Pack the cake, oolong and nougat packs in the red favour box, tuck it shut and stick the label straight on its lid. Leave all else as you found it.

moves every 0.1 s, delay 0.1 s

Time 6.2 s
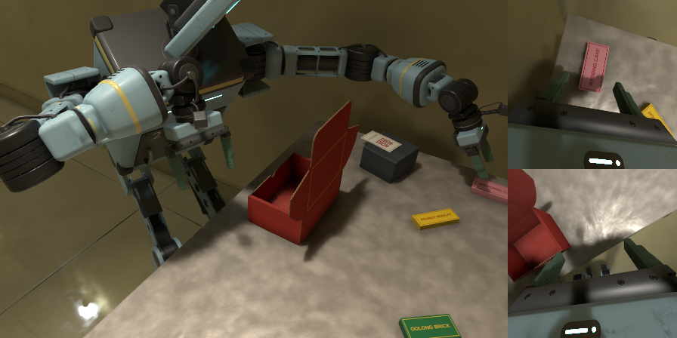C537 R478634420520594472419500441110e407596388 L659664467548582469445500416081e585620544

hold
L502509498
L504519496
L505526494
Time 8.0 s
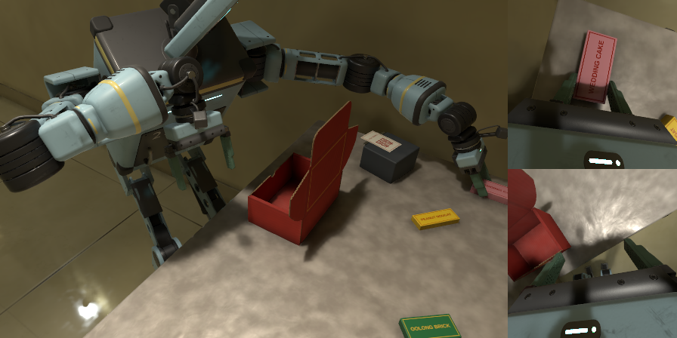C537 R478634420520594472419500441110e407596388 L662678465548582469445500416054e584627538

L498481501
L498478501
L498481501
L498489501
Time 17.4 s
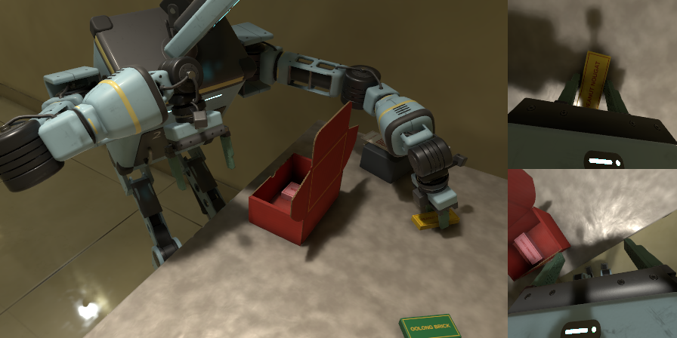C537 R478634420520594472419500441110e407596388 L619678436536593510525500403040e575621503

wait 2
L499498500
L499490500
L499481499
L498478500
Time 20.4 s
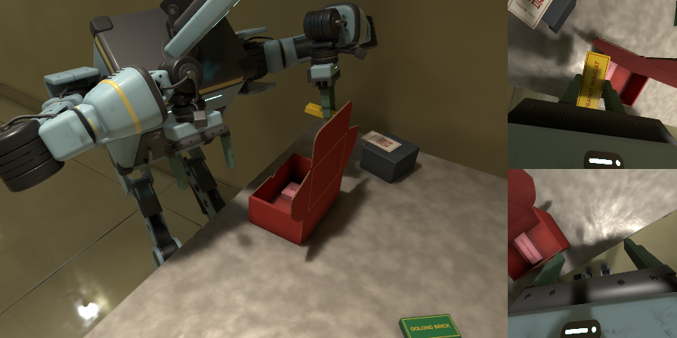C537 R478634420520594472419500441110e407596388 L548632475516596475459483410039e583602544

L478538458508510496500
L486539458508509496500
L492539462507508496500
L499538475
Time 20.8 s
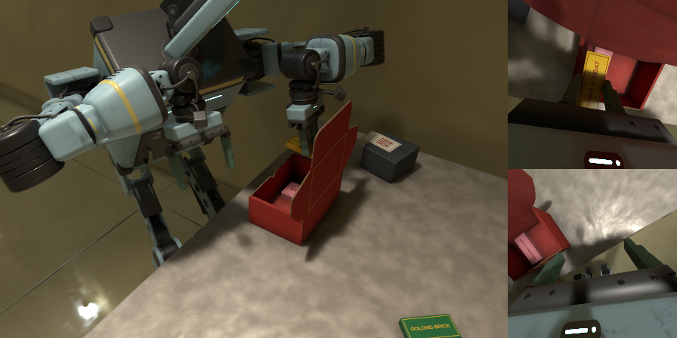C537 R478634420520594472419500441110e407596388 L540647459518597484447496415039e581604524

L505538488501501499500
L505538496e502517499
L502536498e501516499
L500530499e502515501
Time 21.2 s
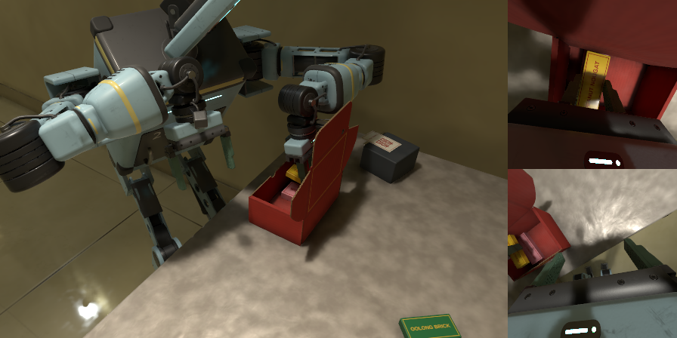C537 R478634420520594472419500441110e407596388 L540664452520597487444500417039e580611516

L500522500500500500514e502511502
L500511501
hold
hold
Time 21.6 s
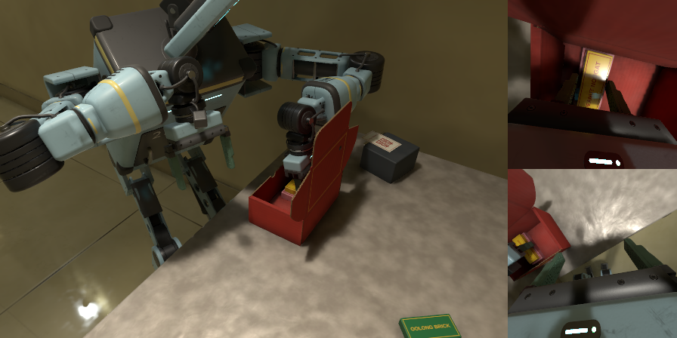C537 R478634420520594472419500441110e407596388 L540673452520597487444500417053e580616516

hold
hold
L500491501
L498479501
L496464502
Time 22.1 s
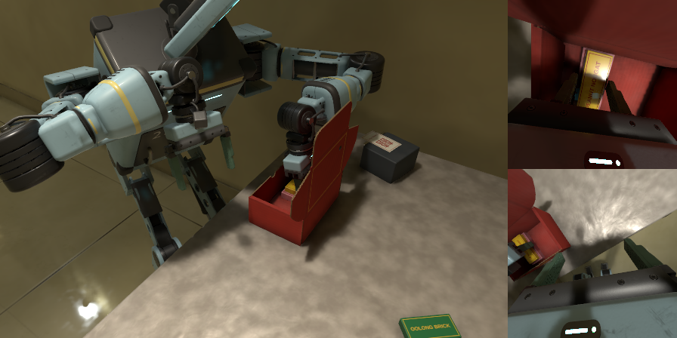C537 R478634420520594472419500441110e407596388 L540672452520597487444501417053e580615516

L494455504
Re500500500 L489455508e497473500
L485460512
L486469512
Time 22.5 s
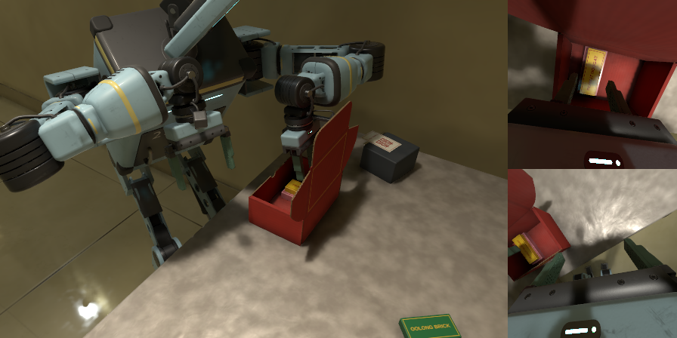C537 R478634420520594472419500441110e407596388 L536652455520597486444500417053e579604516

L489480509
L494491504
L498497501
L500500500
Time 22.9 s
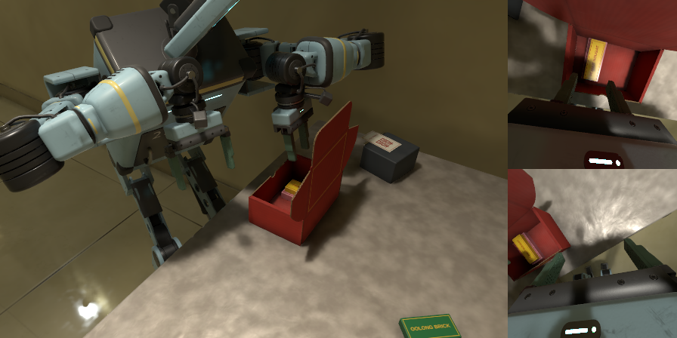C537 R478634420520594472419500441110e407596388 L532645458520597486444500417053e578601516

hold
hold
B500499506
B500497517
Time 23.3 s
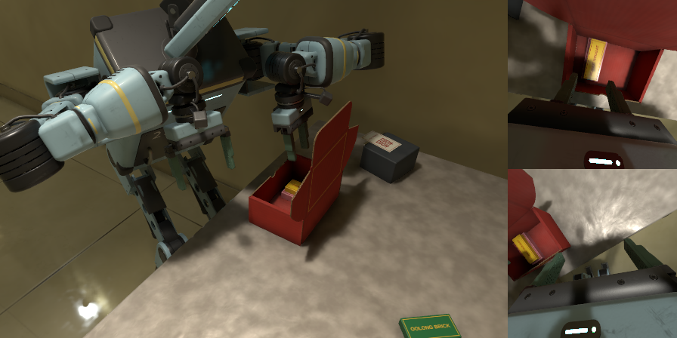C537 R478634420520594472419500441110e407596388 L532645458520597487444500417053e578601515

B500494530
B500492542
B501490552
B501489560
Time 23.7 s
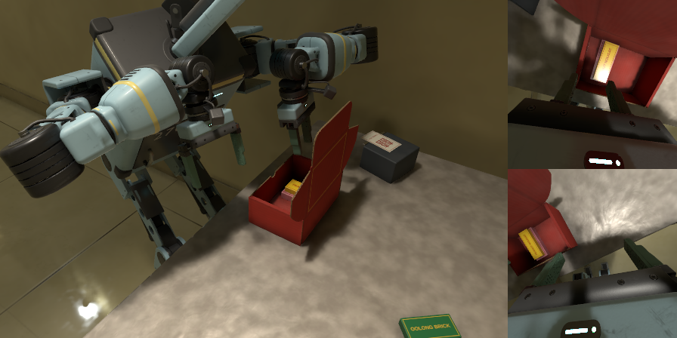C537 R488634424524594475427500432110e422596383 L537645468522597489455500411053e576601531

B501487567
B501486572
B501486575
B501486576
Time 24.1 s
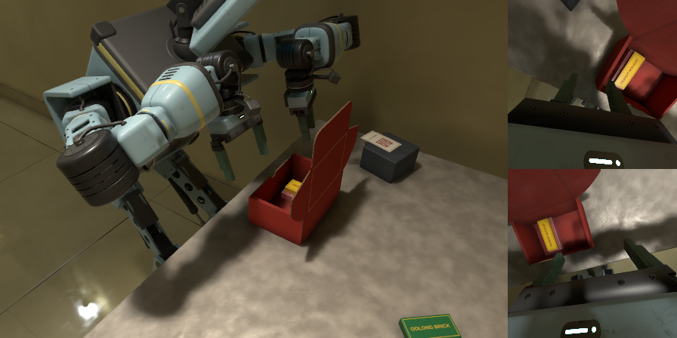C537 R502634431528594480441500419110e441596380 L541645484523597493472500404053e569601550

B502486575
B502487571
B501488565
B500489559
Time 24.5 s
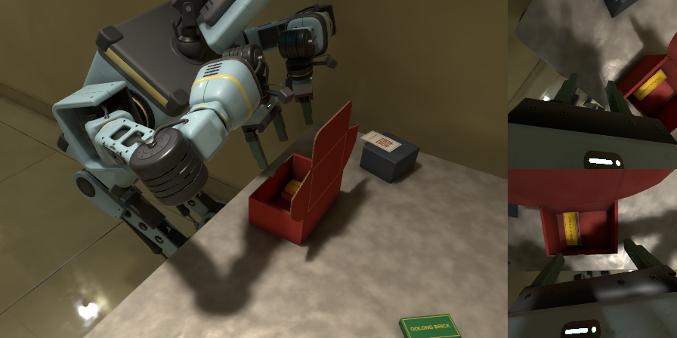C537 R516634444531594487461500408110e469596380 L543645504524597499494500400053e555601575

B500491551
B501493540
L500500500501500500500 B501495528
B500497516
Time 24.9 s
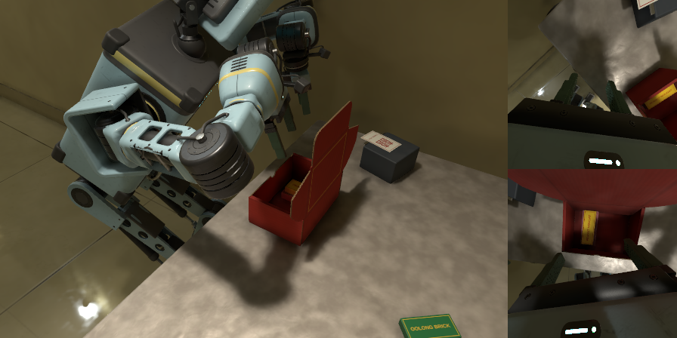C537 R524634454533594491474500403110e488596384 L542645518524597502509500400053e542601590

L500500500
hold
hold
hold
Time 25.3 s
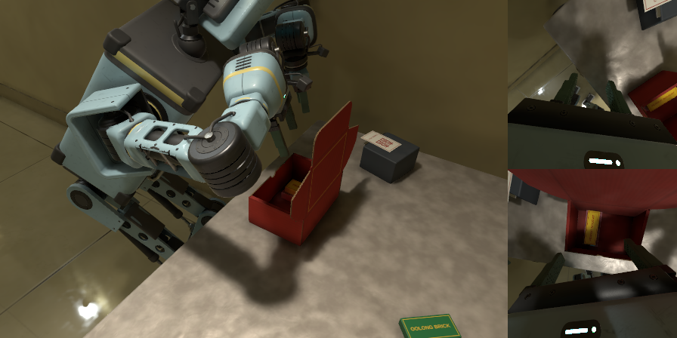C537 R524634455533594492476500403110e491596385 L541645519524597503510501401053e540600592

hold
R496501489500499500500
R492502476500498500500
R486503460500497500500
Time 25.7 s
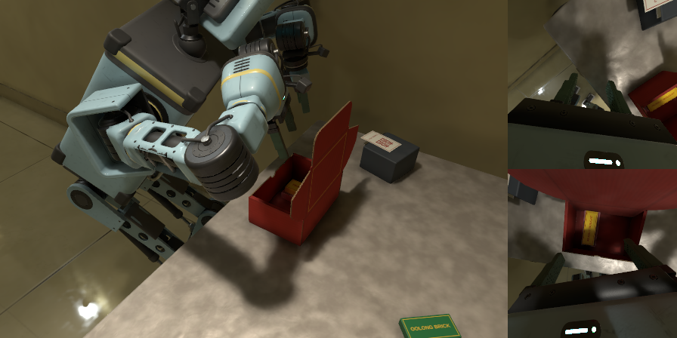C537 R523634452533594492477500403110e489596383 L541645519524597503511501401053e540600592

R483504449500496499487
R482506442500495499500
R483507440500495499470e430520462
R487507439500495499500e427518471
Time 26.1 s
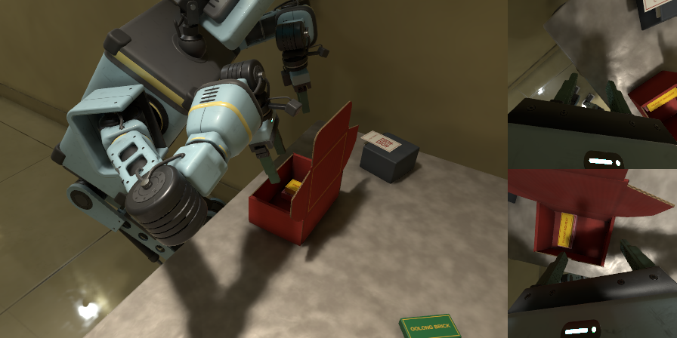C537 R516636429535594495484501401090e469604367 L541645519524597503510501401053e540600592

R490508439499496499493
R495510438499496499500
R500511438500496498500
R508513439500495497500
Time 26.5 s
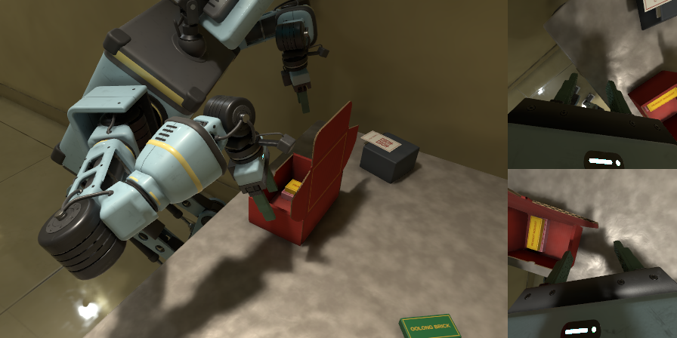C537 R512641399537593498491501400076e432614357 L541645519524597503510501401053e540600592

R516515441500495497500
R526517446499496497500
R536517452499496496500
R545518460500496496500
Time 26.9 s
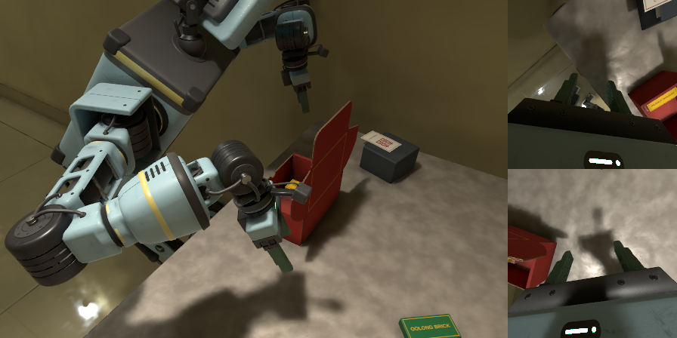C537 R520647377541591500497501400076e424616358 L541645519524597503511501401053e540600592

R552518467500496495500
R557517475499496495500e542503501
R560516481499496495500e547503504
R563514487500496494500e549503507
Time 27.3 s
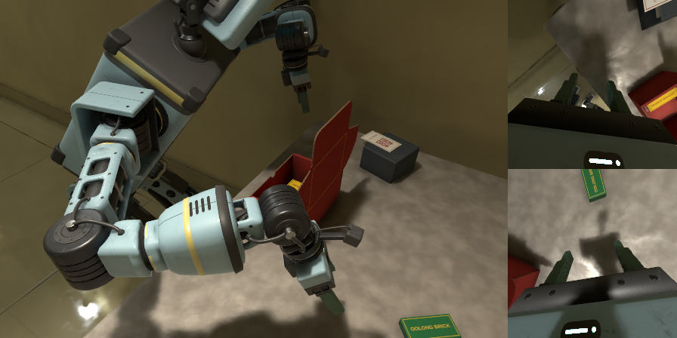C537 R542655363547588503504501400076e437618357 L541645519524597504511501401053e540600592

R564515491500497494500
R563512495499497493500
R559511498500497494500
R545508500500498495500
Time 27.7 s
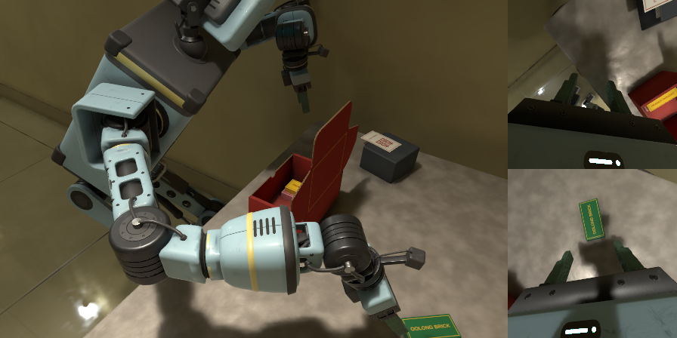C537 R568662358554584506509501400076e459621361 L541645519524597503511501401053e540601592

R531505502499498496500
R516502502
R506500503500500499500
hold
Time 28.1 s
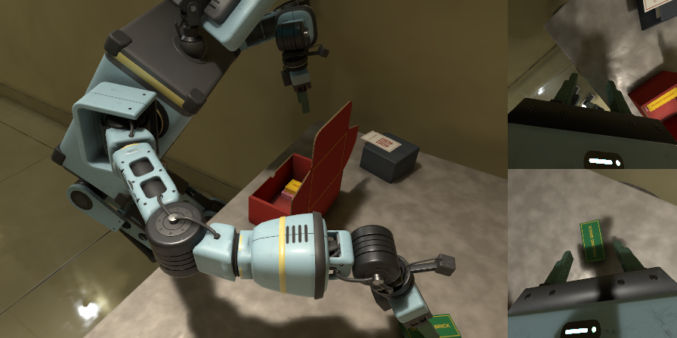C537 R579664357557582506512500401076e472623367 L541645519524597503511501401053e540601592

hold
hold
hold
R502510500500501504500
R503520500499501507500
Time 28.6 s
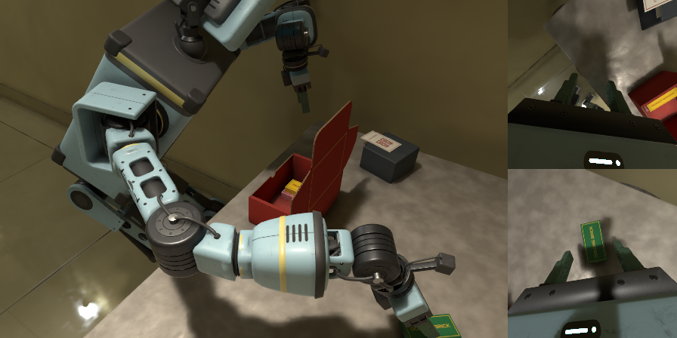C537 R579664357557582506511500401076e472623367 L541645519524597503511501401053e540601592

R504527501499501507500
R504528500499501506500
R504524501
R504517501e506503505
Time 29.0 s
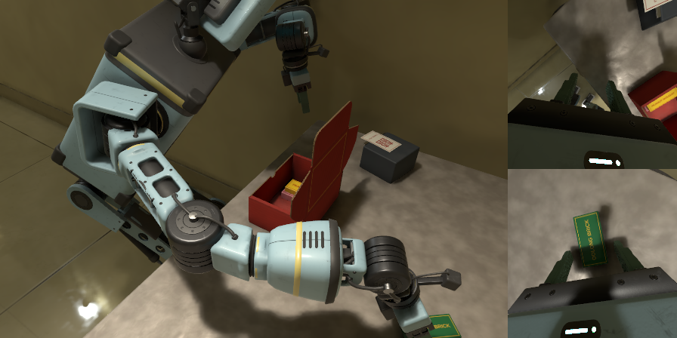C537 R581676358548588505510500400076e478626371 L541645519524597503511501401053e540601592

R502509500
hold
hold
R500500499500500500462
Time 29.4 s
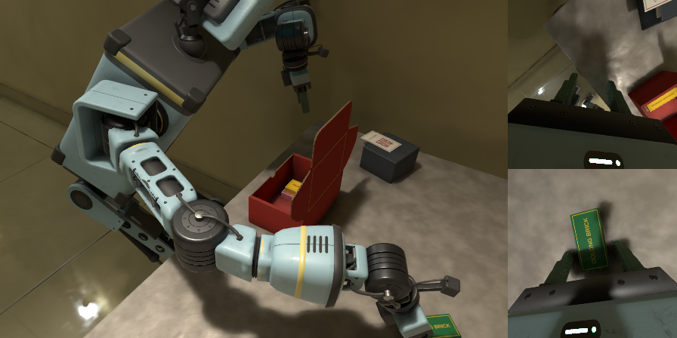C537 R582679358548587505510500400076e480627372 L541645519524597503511501401053e540601592

hold
hold
hold
hold
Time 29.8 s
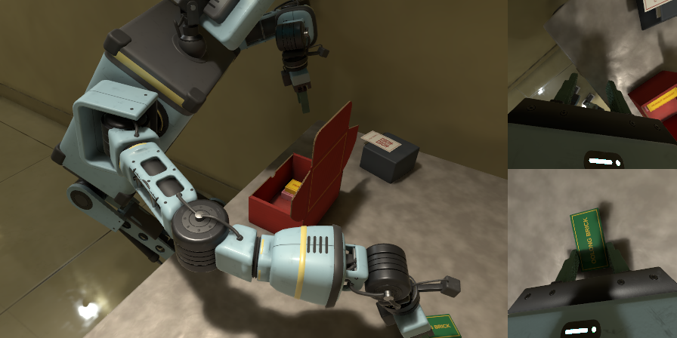C537 R582679358548587505510500400049e480627372 L541645519524597503511501401053e540600592

hold
R500498500
R499490500
R498481500
R497478500
R498480501
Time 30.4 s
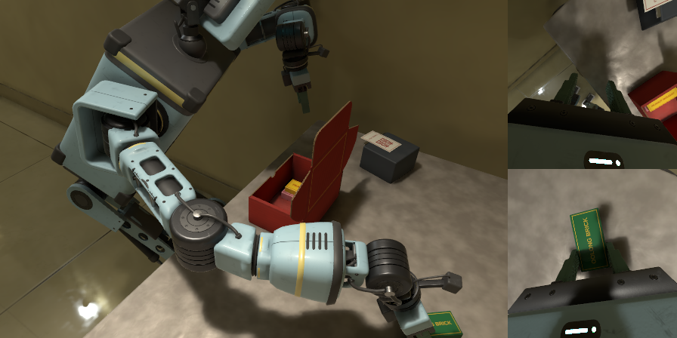C537 R581675357548588504510500400049e479625371 L541645519524597503511501401053e540600592

R499489500
R500496500
hold
hold
R488497502501502502500
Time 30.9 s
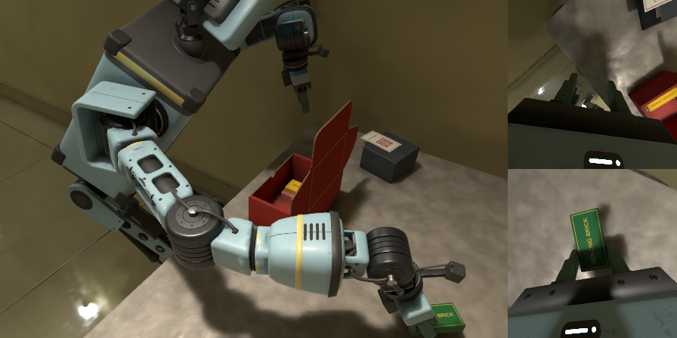C537 R581670358548588505510500400049e479623371 L541645519524597503511501401053e540600592

R474495504501504504500
R459492507502505507500
R447490510502507509500e461489480
R441488512502508510500e458488482
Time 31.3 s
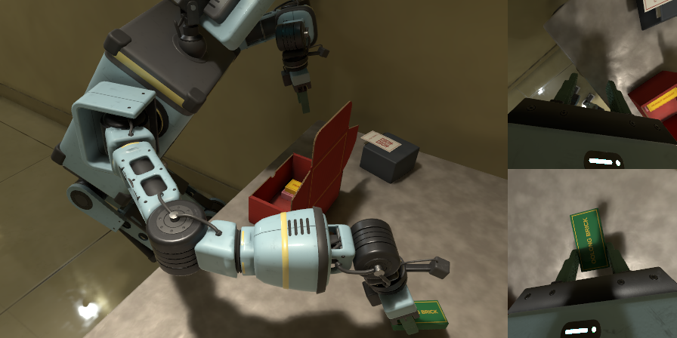C537 R570668360543590503504502400049e470622366 L541645519524597503510501401053e540601592

R438487514503508510500e458492485
R438487516502508510500e459493488
R438488519502508509500e459493490
R440487522502509508500
